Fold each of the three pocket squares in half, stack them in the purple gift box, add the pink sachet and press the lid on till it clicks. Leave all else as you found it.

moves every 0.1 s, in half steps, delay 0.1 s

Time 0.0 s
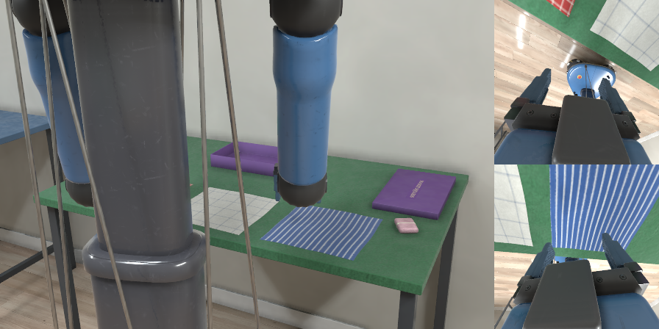C520 R528647577500600500598500482094e523603499 L426638586500600500598500482094e417605510

hold
B502501499
B506504495
B511508490
B517513485
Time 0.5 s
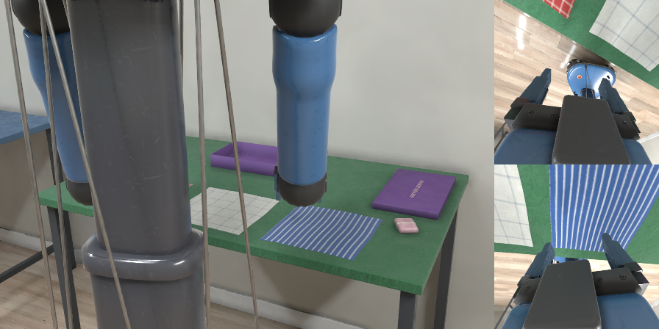C520 R529646578500600500598500481094e523603500 L427638587500600501598500481094e417605512

B522516481
B526519477
B530522473
B533524471
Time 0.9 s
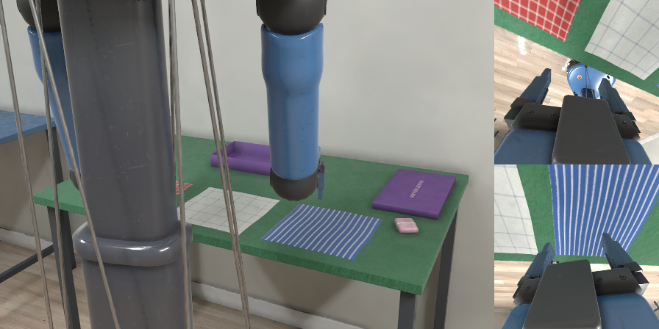C520 R531647586500600500597500474094e520603506 L429638601500600500597500474094e415605524

B535524469
B535525469
B535525469
B535524469
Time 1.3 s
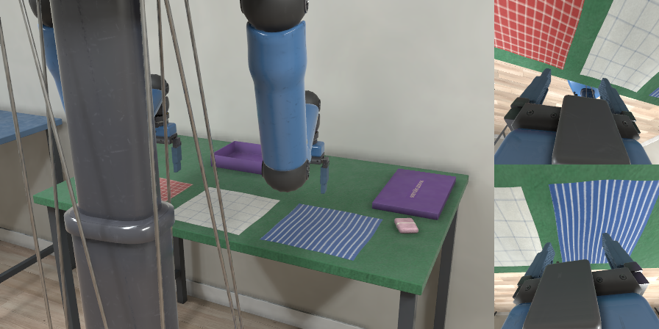C520 R535647596500600500594500465094e516603518 L435638622500600500594500465094e414605546

B534523470
B531522473
B527520476
B523517479
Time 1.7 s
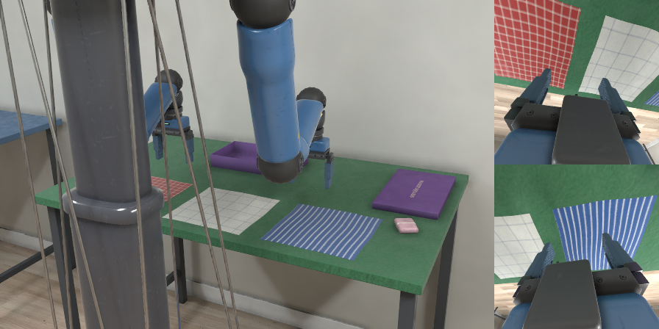C520 R539647606500600500590500457094e514603530 L442638640500600500590500457094e414605567

B518513483
B513509488
B507506493
hold
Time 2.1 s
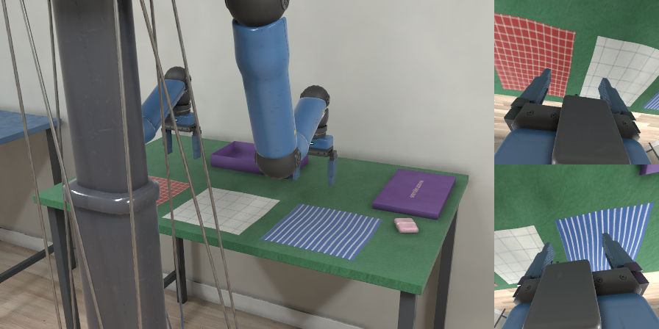C520 R542647611500600500588500453094e513603537 L447638649500600500588500453094e416605579

hold
hold
hold
hold
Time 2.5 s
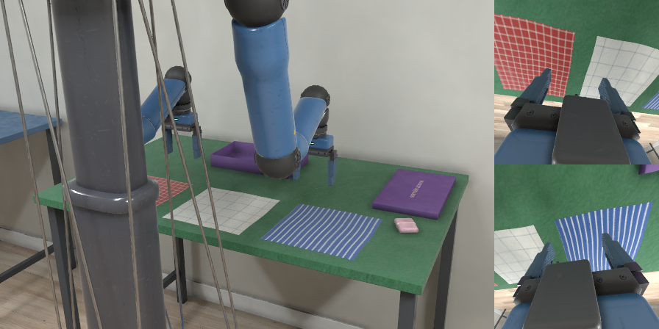C520 R542646610500600500588500453094e513603537 L447638649500600500588500453094e416605580

hold
R503502497500496500487 L507502495502504499487
R505502490500490500460 L516504487504510499460
R510504481500482500500 L531508475504518499500
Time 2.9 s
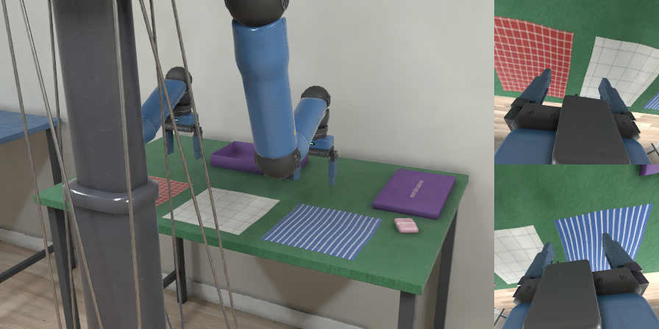C520 R542647610500600500589500455094e513603537 L448639649501600501587500451094e416605579

R516506475500474500460 L545510466506526498460
R519508471500468500462 L555514459504532499468
R520508469500466500500 L560516455502536499500
R521510466500466500500 L560516455498536501500
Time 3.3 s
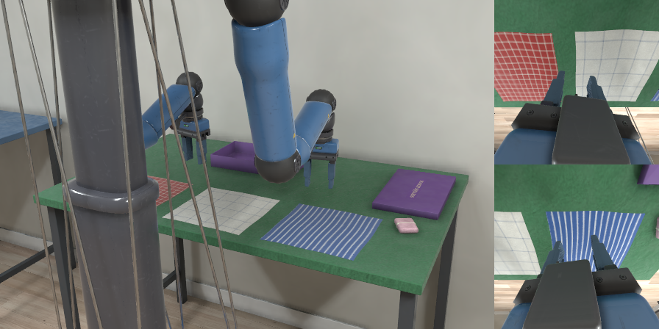C520 R546648604500600500597500474054e513604533 L458641641502600504575501434042e416606575

R519510467500466500500 L560516455495534504500
R519510467500464500500 L561516457495536504500
R522508468500464500500 L562516455496536501500
R521510466500464500500 L562516455497536499500
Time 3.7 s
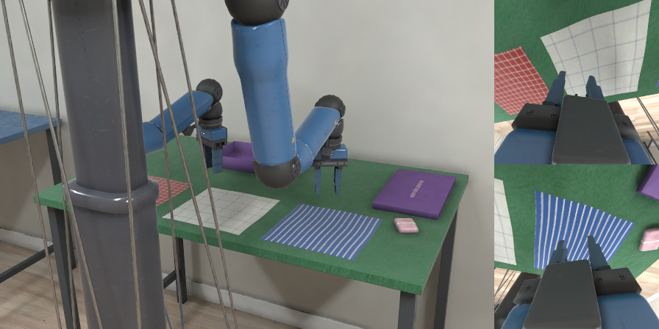C520 R550651597500600500600500501042e512605528 L472645631500600501554501416042e418606574

R521510466499464498500 L562516455498536501500
R521510466499464498500 L562516455498536501500
R521510466500464500500 L562516455499538498500
R521510466500464500500 L564516454499538498500
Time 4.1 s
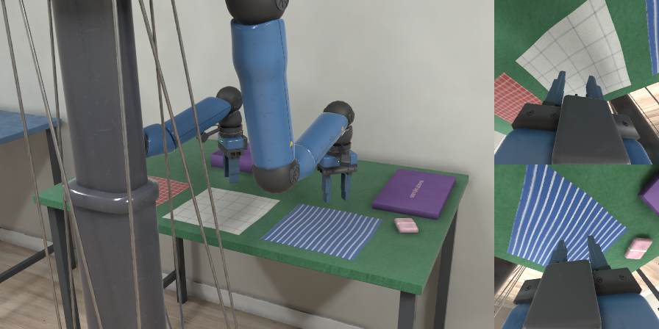C520 R555653589500600500596500529042e511606524 L486649621499600500528500404042e423605574

R519510467500464500500 L564516454500536500500
R521510466500464500500 L562516455500536500500
R521508466500464500500 L562516455499536498500
R521510466500464500500 L562516455499536498500
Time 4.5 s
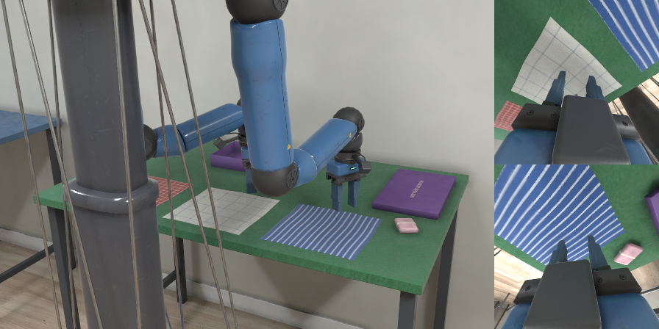C520 R560655582500600500584500554042e510606520 L500653611499600500500500400042e429604574

R521510466499464498500 L562514455499538498500
R521510466499464498500 L562516455500538500500
R519508467500464500500 L562516455500536500500
R518508469500466500500 L559514458499532498500
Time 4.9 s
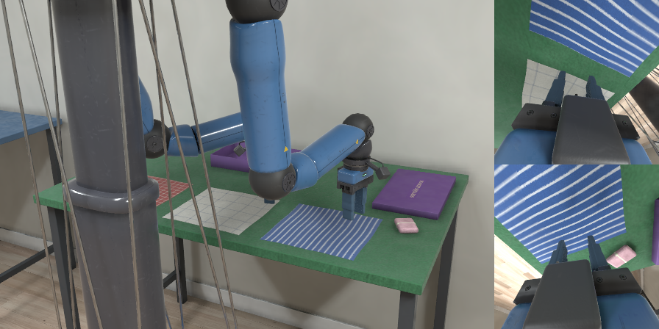C520 R565658574500600500566500575042e509607518 L514657600499600500471500404042e438601573

R517508472500470500500 L550512463499528498500
R512506480500478500500 L537508473500522500500
R506504489499488498500 L521504483500514500500
R502500495499494498500 L510502492
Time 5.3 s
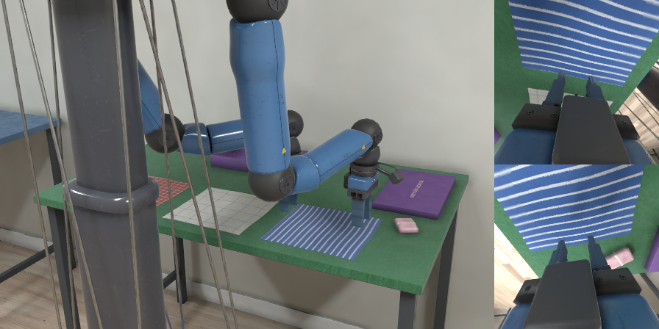C520 R568659569500600500550500587042e508607516 L524659593500600500453500412042e446598572

hold
hold
R500500500
R500502500 L500502500
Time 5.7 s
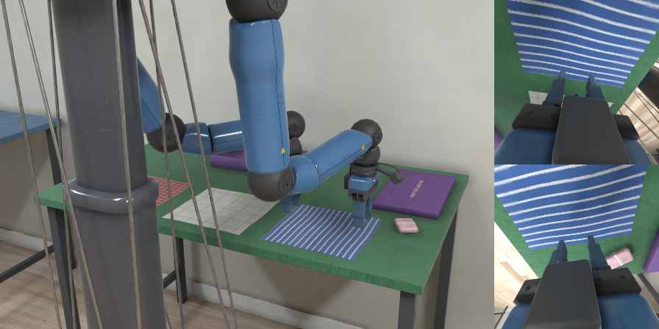C520 R568659569500600500548500588042e508607516 L524659593500600500452500412042e447597572

R500516500 L498516501
R500530500498500501500 L499530503498502501500
R498542501 L499540503
R498544501 L498542501
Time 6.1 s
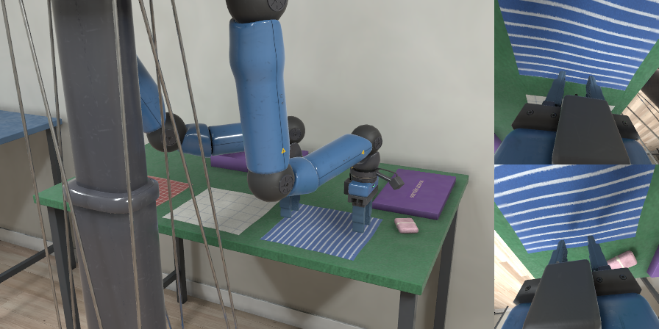C520 R568664569500600499548501588042e508607516 L524664593500600499451499413042e447597573

R500532500 L497532499
R500516500500500500492 L500516500500500500492
R499508498 L500508500
R500508500501500502490 L500508500500500500490
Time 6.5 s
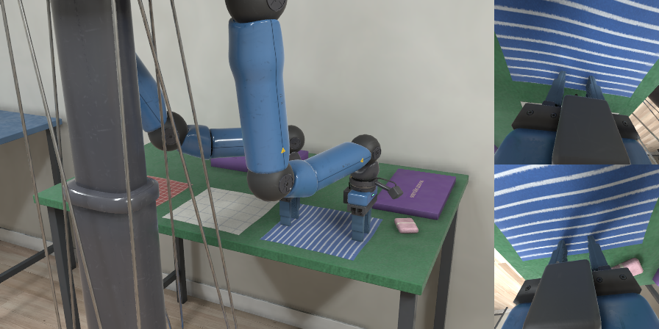C520 R568669569500600500548500588042e508607516 L524669593500600500451500413042e448597573

R500508500499500503500
L499506498498500501490
R499508498498500501490 L499508498498500501490
R497508497499500503490 L497508499498500501490
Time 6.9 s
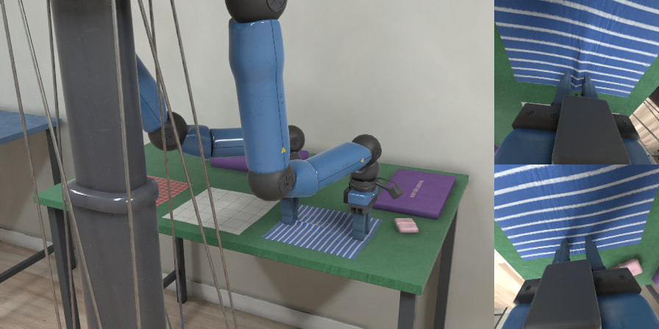C520 R568669569500600500548500588026e509607516 L524669593500600500451500413023e449597573

R497508497499500503490 L497508499498500501490
R499508496499500503490 L497506497498500501492
R499508496498500501493 L497508497500500500493
R497510497498500501493
